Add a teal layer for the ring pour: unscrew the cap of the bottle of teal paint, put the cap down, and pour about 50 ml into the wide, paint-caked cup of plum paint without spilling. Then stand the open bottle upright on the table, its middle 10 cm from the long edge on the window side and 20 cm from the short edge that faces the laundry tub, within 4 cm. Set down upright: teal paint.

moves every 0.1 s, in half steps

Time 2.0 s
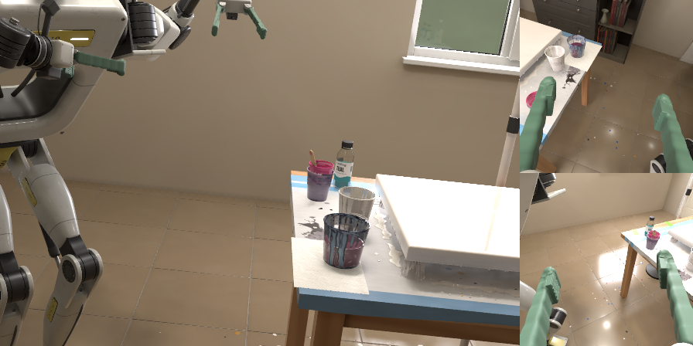C518 R420571617547528584588480457124e319588550 L492560739520548415403501478124e432574839

hold
R500502500 L500502500
R500510500e499508498 L500508500e485496502
R502518499e499516498 L500518500e473496503
R499526498e500526496 L500526500e473504503
R500532500e500534496 L502532499500500500500e474514500
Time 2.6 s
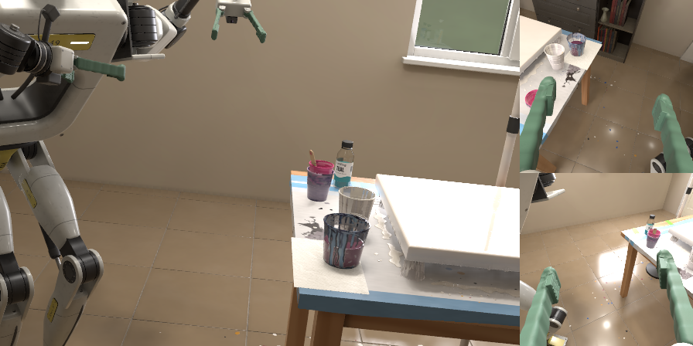C518 R420575617547528584588480457124e319591550 L492563739520548415403501478124e427575839

R502542499e500542496 L502540499e476520499
R502546499e498544497 L500546500e473526498
R500550500e496546498 L500552500e472528496
R500546500501500502500e498542497 L500546500e478528495
R500538500e501538494 L500536500e487526494
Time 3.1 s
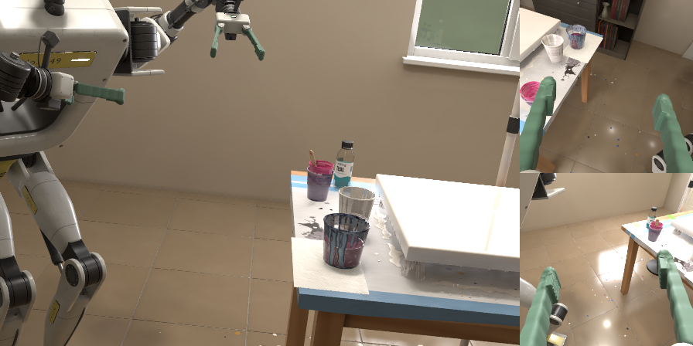C518 R421588617547528584588481457124e319603549 L492576739520548415403501478124e420581839

R500536500e503538493 L500536500e489528493
R500538500e503542493 L502540499e487528494
R500538500e503542493 L500538500e489530493
R500540500e503544493 L500538500e489530493
R502540499e503544493 L500540500e489530493
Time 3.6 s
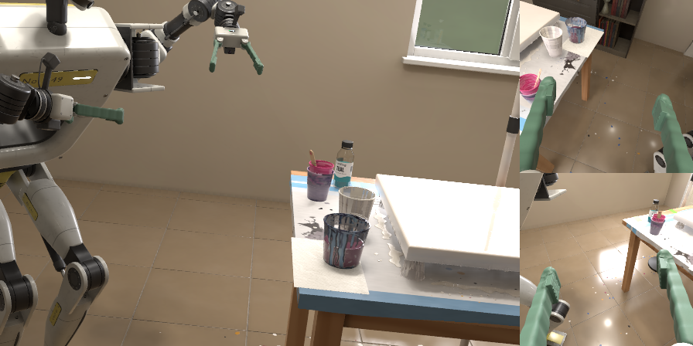C518 R421598617547528584588481457124e319615547 L492586739520548415403501478124e417589837

R502538499e503542493 L500540500e490530492
R500534500e505540492 L500534500e492528491
R500534500e505542492 L500534500e492530491
R500536500e504542491 L502536499e492532491
R500542500e502546492 L502542499e494538490
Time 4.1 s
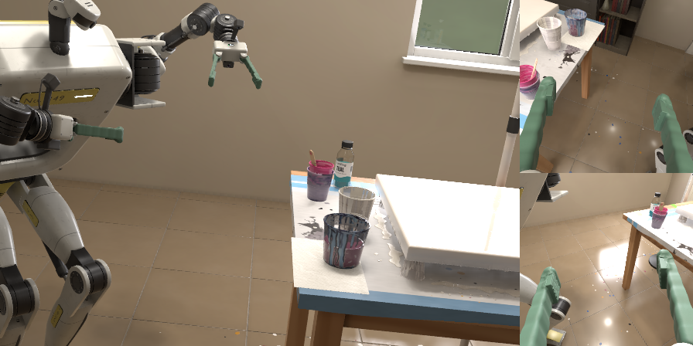C518 R421608617547528584588481457124e320626546 L492597739520548415403501478124e414598834

R500542500e505548492 L500540500501500502500e499544491
R500542500e505548492 L500542500e504552491
R500540500e506546491 L500540500e505554490
R500540500e506548491 L499540498e507556489
R500540500e506550491 L500540500e508558490
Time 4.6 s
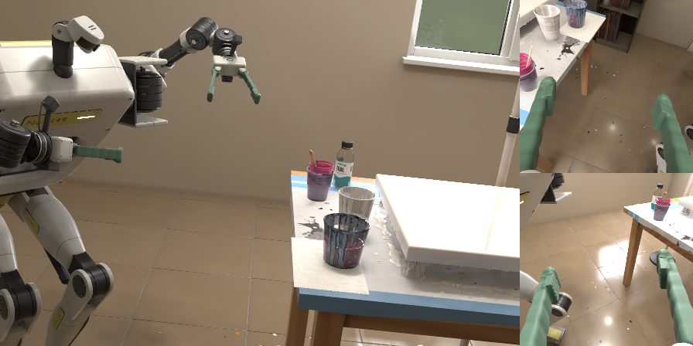C518 R421620617547528584588481457124e322639543 L492608739520549415403501477124e415612832

R500540500e506548491 L500542500e510558489
R500538500e506546491 L500540500e508556490
R500540500e506548491 L500540500e508556490
R500540500e506548491 L500540500e510556489
R500540500e506548491 L500540500500500500500e510558489
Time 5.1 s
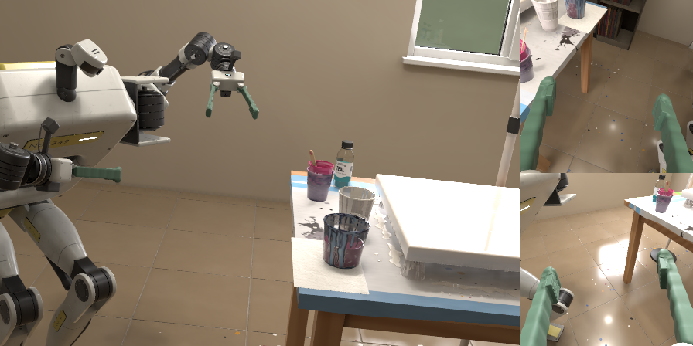C518 R421631617547528584588481457124e323653541 L492620739520549415403501477124e417628829

R498540501e506548491 L498542501e508558490
R498542501e505548492 L498542501e508556490
R498538501499500498500e505544492 L499538503e509552492
R500530500e509538492 L498530501e509544492
R498522501e507530493 L498524501500502500500e507534493
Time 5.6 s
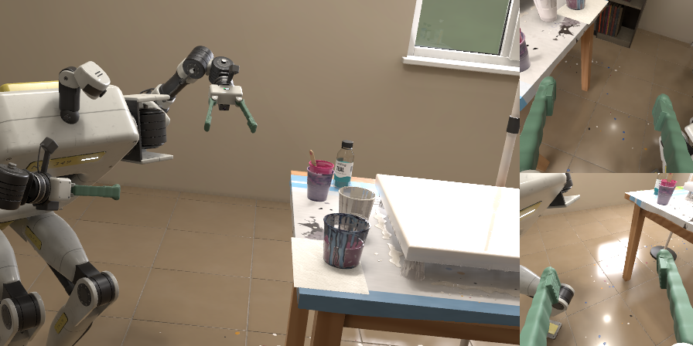C518 R421641617547528583588480457124e325665538 L492630739520548415403501477124e420643826

R499516503 L500516500e506520499
R499508503 L500508500500500500500
hold
hold
hold
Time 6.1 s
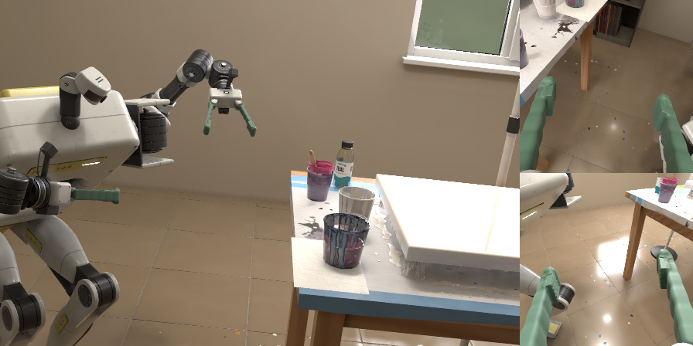C518 R420643617547528583588480457124e325667538 L492632739520548415403501478124e420646826

L517502504500494500460e517510501
L535502507499488498460e536522501
L560504510499482498460e537514503
L579506514499476498460e529500501
L592506516497470499468e526498500
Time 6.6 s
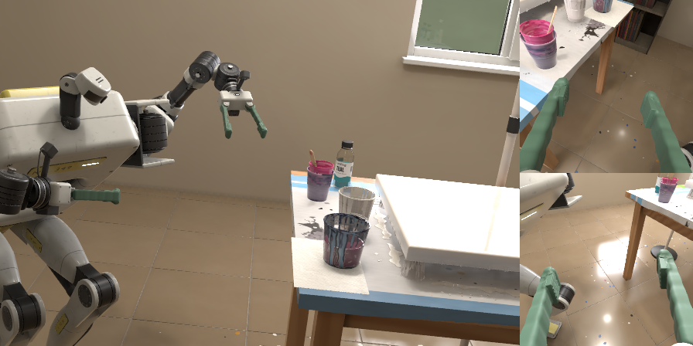C518 R420643617547528583588480457124e325667538 L506633742533547418407501463087e427648826

L600506517497466499500e528494499
L606508519499466498500e534494502
L606508519498466497500e535496499
L607506520498464497500e536496501
L604506520499464498500e540490501
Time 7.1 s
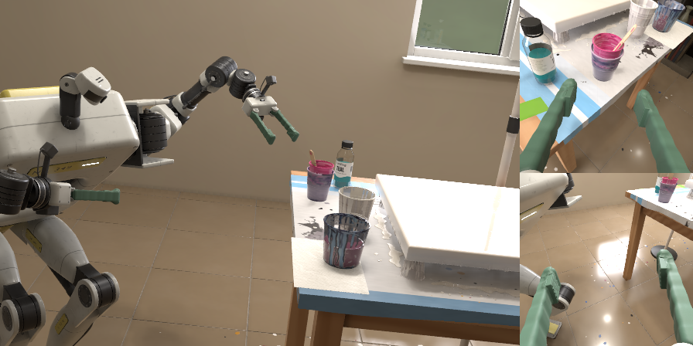C518 R420643617547528583588480457124e325667538 L535635747557545431423501436076e437646826

L604506520499464498500e534480502
L604506520498464497500e533478500
L597506520498466497500
L586506517498470497500
L565504514499476498500
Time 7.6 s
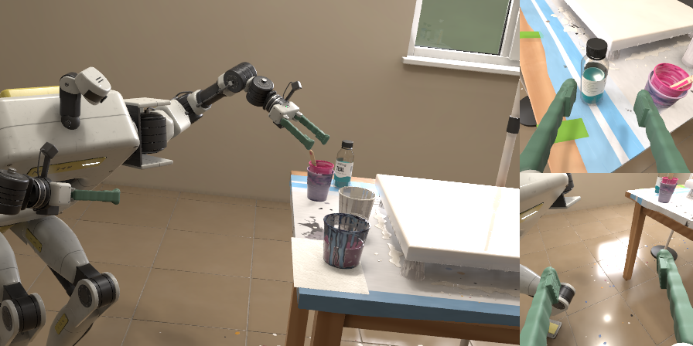C518 R420644617547528583588480457124e325667538 L561636751575543450444500417076e448641825

L544504510499484498500
L524502504499492498500
hold
L500500500500498500500
hold
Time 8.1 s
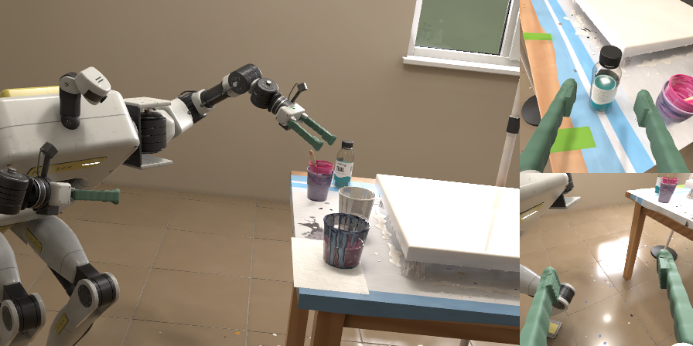C518 R420643617547528583588480457124e325667538 L565637752578542454449500414076e452639825

hold
L507510496
L518522491e512510497
L530538484e522514493
L539548476e526512493
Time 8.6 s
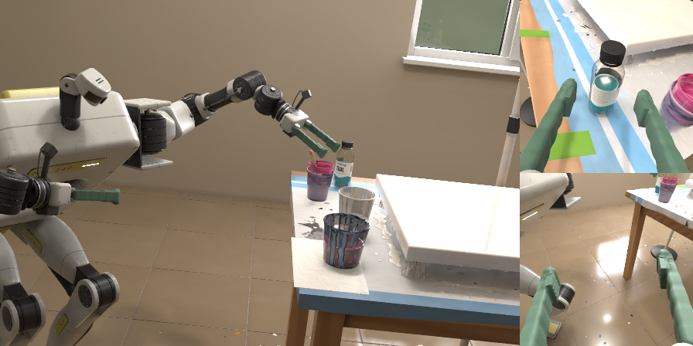C518 R420644617547528583588480457124e325668538 L570643749578542454449500414076e454641824

L544550472e531510493
L545548474e532508492
L538538478e530506491
L532526483
L524516485
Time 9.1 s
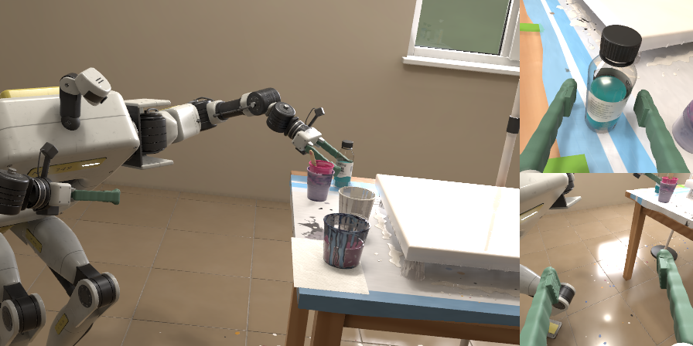C518 R420644617547528583588480457124e325668538 L580653743578542454449500414076e462643822

L519510488
hold
hold
L500498500
L500500500500500500461
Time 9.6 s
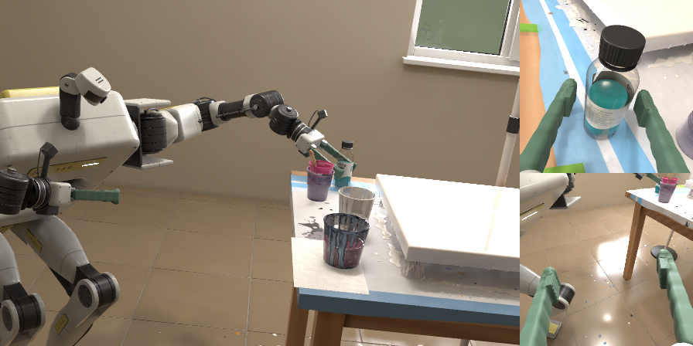C518 R420643617547528583588480457124e325668538 L582654742578542454449500414076e465642821

hold
hold
hold
hold
hold
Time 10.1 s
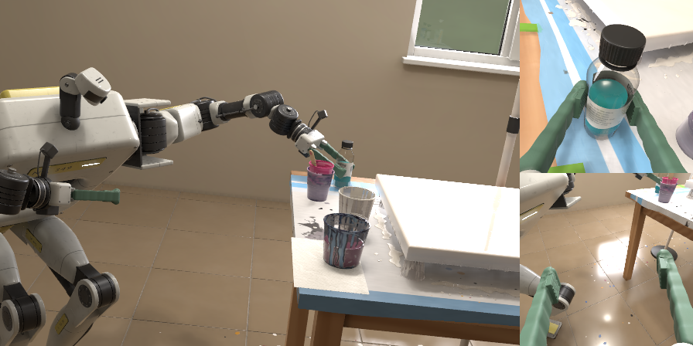C518 R420644617547528583588480457124e325668538 L582654742578542454449500414047e465642821

hold
hold
hold
hold
L500486500
L500470500
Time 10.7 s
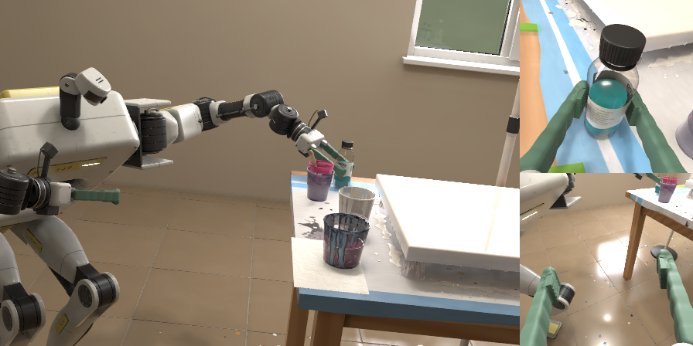C518 R421644617547528583588480457124e325668538 L582653742578542454449500414045e465642821

L500452500e517492494
L500434500e527488490
L500414500e533480489
L499398498e545470481
L497396492e552470477
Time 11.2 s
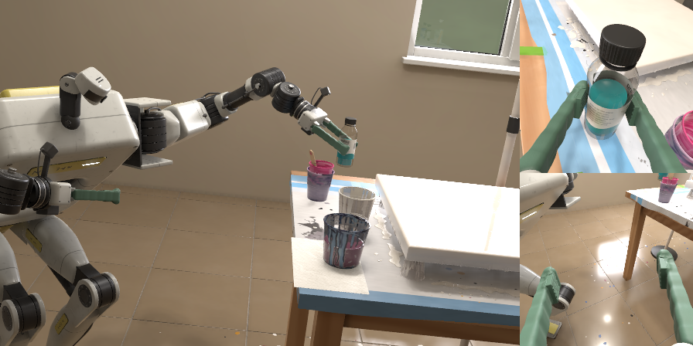C518 R420644617547528583588480457124e325668538 L582633742578542453449500414045e472637818

R501500497501500502460 L494398483500502500500e561470469
R503498498504504510460 L485406469500506500500e555468471
R508498497507512519460 L474418450500510500500e549462469
R514496496512520530460 L464442428501512497500e533466477
R520494495519528542461 L458464413499516498500e518466484
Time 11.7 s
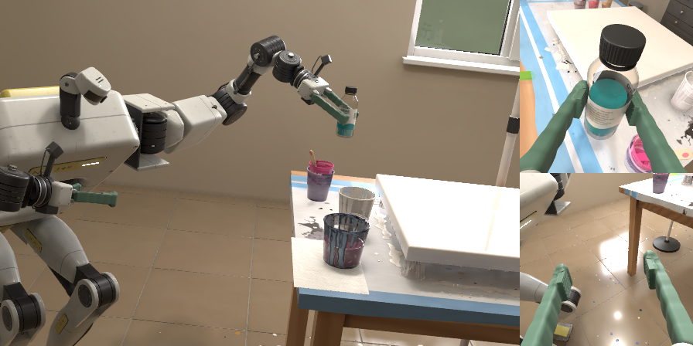C518 R422643617550530581586495449087e327666537 L576610731574543449443500418045e486627810

R525494494523534549500 L453482406500518500500e506464491
R526494493524538553500 L451494403500520500500e498464497
R525494491527540554500 L449500402499520498500e492462498
R526492493528542553500 L450502404497520499500e510480489
R524494492527538547500 L455502413498518501500e529496479
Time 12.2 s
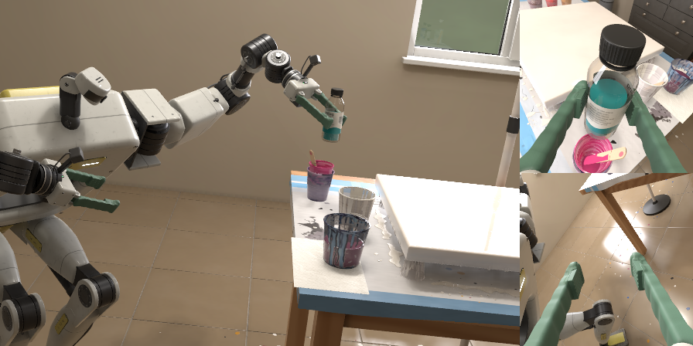C518 R429641615560539570553547429062e333660536 L563609705565542437430500429045e488619807

R522496493524534539500 L462502425500516500500
R519494493524534535500 L464502431500516500500
R517494494525536536500 L460502428499514498500e499468494
R520494495526538538500e512452493 L458506422500514496500e477440500
R522494493529540539500e509444492 L453510416500516496500e486442492
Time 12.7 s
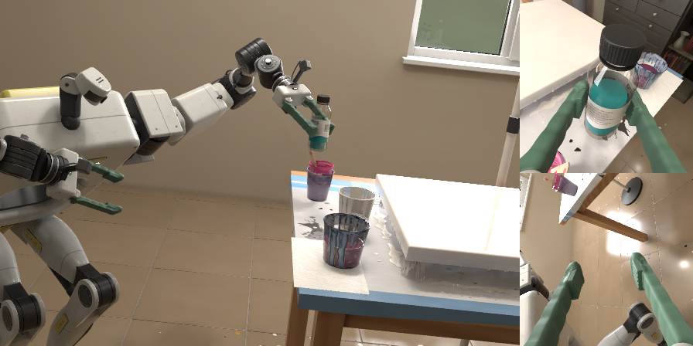C518 R435640613566546559506575434062e339651534 L552611684556542429421502438045e491610803

R524494490533546541500e516444495 L449516411500518496500e503456482
R527494490535548542500e515438498 L449524411499516494500e510462475
R526492493537550541500e516430499 L449526411499516491500
R524492492536552539500e514430500 L448528412498514489500
R524494492537552536500e519434504 L447536415497514488500
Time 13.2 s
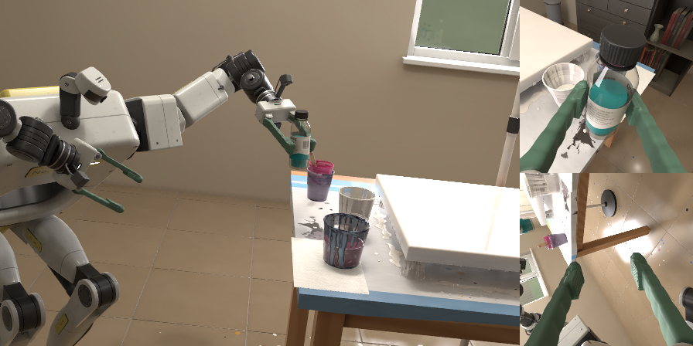C518 R442638611571555545453584472062e343634534 L538618660549539422414507450045e492595795

R525494491537554533500e516432507 L449542419498514485500
R525492491536554532500e519426512 L451544422499512484500
R524492492535554530500e521424515 L449546426499510484500
R524494492537554529500e528438518 L450550427498510482500
R525494491536554527500e524438520 L452554431498508482500e526454401
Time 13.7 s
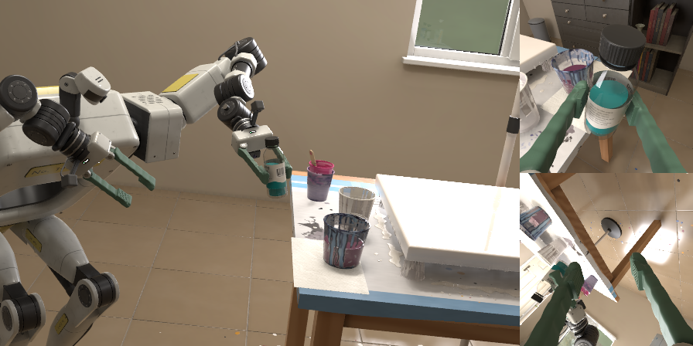C518 R449636608572563529430565530062e349615537 L523631638546532417411520459045e498582775

R524494490535556523500e522434524 L454554430498508482500e514438383
R517492494531550519500e524448523 L457544439498508485500e493428375
R511494495522536512500 L472532459500506488500e474432391
R511498495515526509500 L485522472499504491500e487466423
R511498498513522509500e512478511 L484518475499502491500e514500447
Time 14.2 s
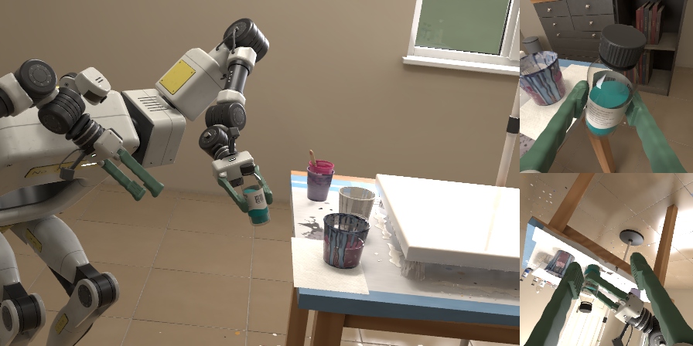C518 R454635606570569517442542570062e355604542 L514642624544525414412530464045e497566745

R511496498511522507500e504470514 L482520476499502491500e528518454
R510496496514526508500e502466515 L480524472499504491500e530522450
R511496495520534509500e514468519 L471532461498506489500e539534433
R516496495524542511500e526472524 L464538450499506487500e553556422
R517496494522540510500e525472525 L468538452499506487500e559572435
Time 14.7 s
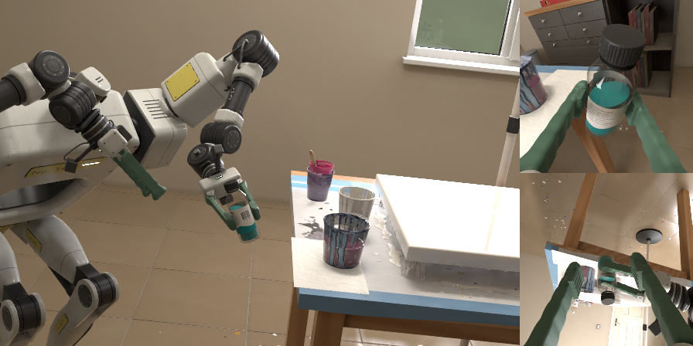C518 R457634605568573509463524590062e359595547 L506650614543520412414539467045e506573727

R514496496517532508500e511470521 L475528464499504491500e551572461
R509496499513524506500e503468520 L479518473499504494500e548574482
R506496499512522504500e503474517 L482518476499504494500e546576483
R508498497512522504500 L480518472500504493500e548592486
R510498496512522504500 L480516472500504493500e549610488
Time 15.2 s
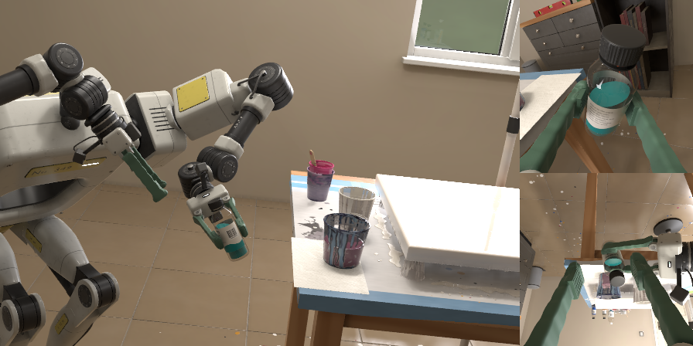C518 R460633604565576502486509599062e361588552 L500658606542517411416545469045e518594718

R510498496511524503500 L483514473499504494500e543616482
R510500496511524503500 L484512475497504492500e532614468
R511502495512524504500 L486514473497504492500e518606458
R511500495512524504500 L489512474497504492500e511590453
R511498498511524503500 L489510474497504492500e502574450
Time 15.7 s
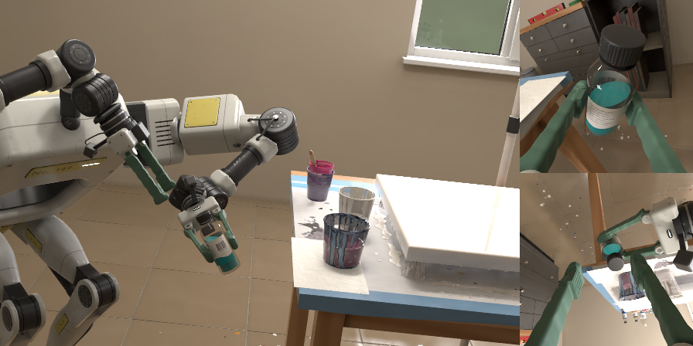C518 R463633603562578497509497600062e366586556 L496663600540515410418550471045e525621709

R523510495509526504500 L484514475497502492500e497586457
R543530490506528506500e544492534 L483518473499502494500e498608471
R547542489503522505500e541494531 L492516479499502494500e498592489
R536536494501510502500e525500517 L498504489e498542501
R517522497
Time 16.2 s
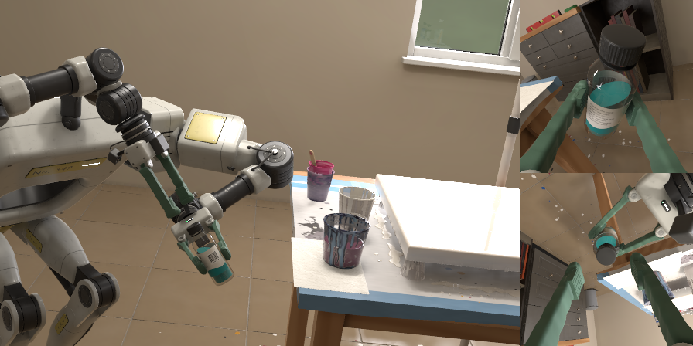C518 R472640601558581489529493596062e375584562 L493667594540512409420553472045e525642703

hold
hold
hold
R500500500
hold
R503504501500500500488
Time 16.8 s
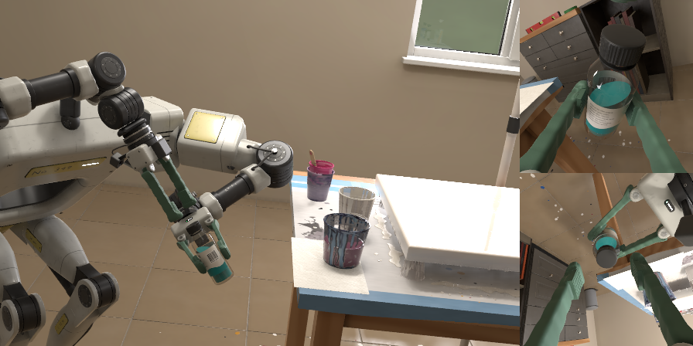C518 R473642601558581489528492596062e375585562 L492667594539512409420553472045e525641703

R509512499
R517522497
R523530495
R525532494
R520526497
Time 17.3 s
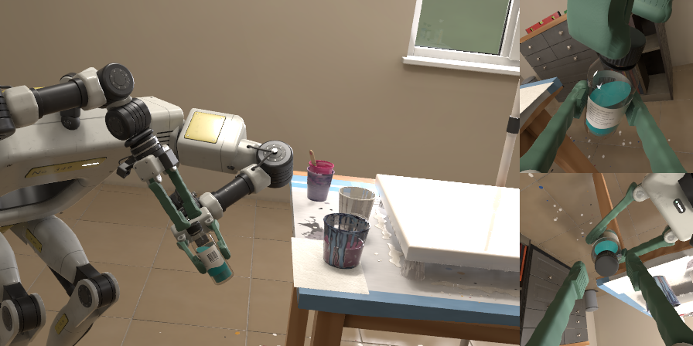C518 R478648600558581489528492596050e379589562 L492667594539512409420553472045e525641703

R513520499
R509510499
hold
R500500500
R497500499500500500470
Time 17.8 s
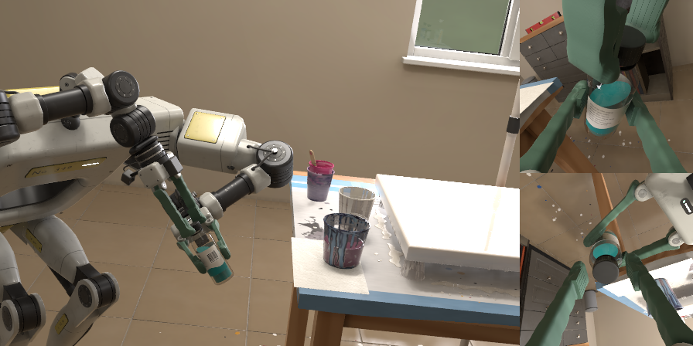C518 R480651600558581489528492596050e381591562 L492666594539512409420553472045e525641703

hold
hold
hold
hold
hold
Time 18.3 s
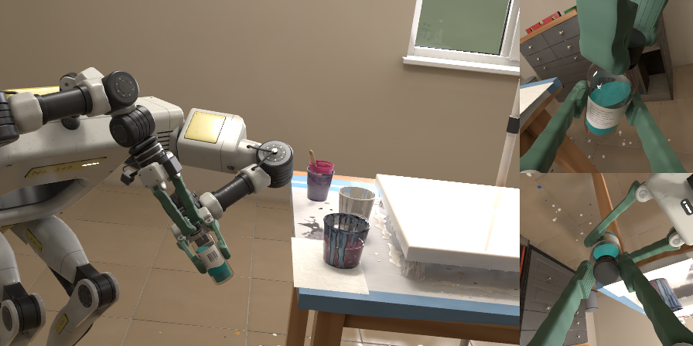C518 R480651600558581489528492596031e381591562 L492666594539512409420554472045e525641703

hold
hold
R500500500496496500500
R500500500482476502500
R500500500466454507500e491478508
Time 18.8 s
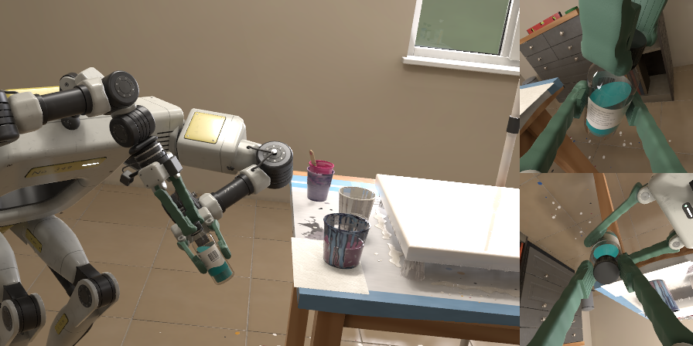C518 R480651600558580489522497598031e381591562 L493666594540511409420553472045e525642703

R499498498454436510500e485464514
R497498499445426511500 L493502504503502501500
R497500499441420511500
R497500499441420511500 L494504506502502499504
R500498500443424510500e499496503 L498500504
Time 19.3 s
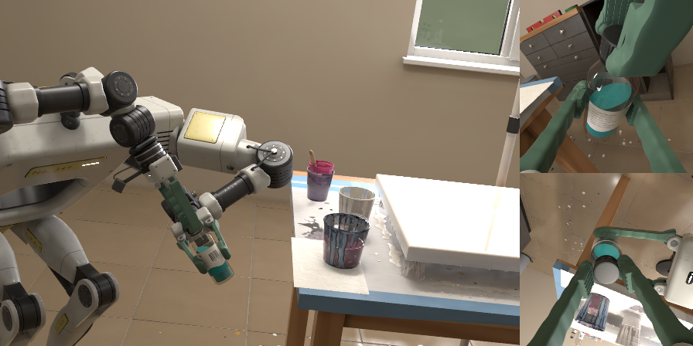C518 R480651600558581490456541580031e378584564 L492667594540512409420553472044e525642702

R501496497444424509500
R501498497444424509500e500500500
R501498497444424509500
R502498499444424509500e503502501 L498500501
R500498500444424509500
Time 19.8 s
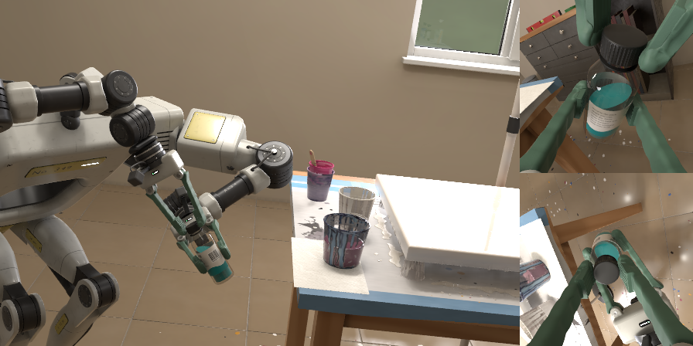C518 R480650600558581490419558503031e378585564 L492667594540512409420553472044e525642702

R502498499444424509500e502498503
R500498500444424509500e503502501
R500498500444424509500
R501498497443422510500e502498503
R502498499443422510500e503502501
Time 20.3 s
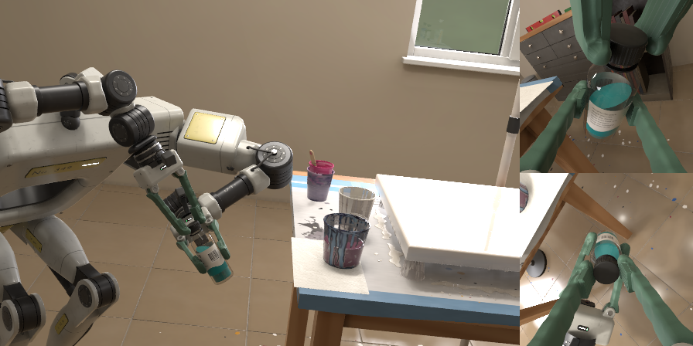C518 R480650600558581490444531423031e378584564 L492667594540512409420553472044e525642703

R502498499444424509500e503502501
R501498497444424509500
R501498497443424510500e502498503
R501498497443426510500
R501500497443426510500e505500504
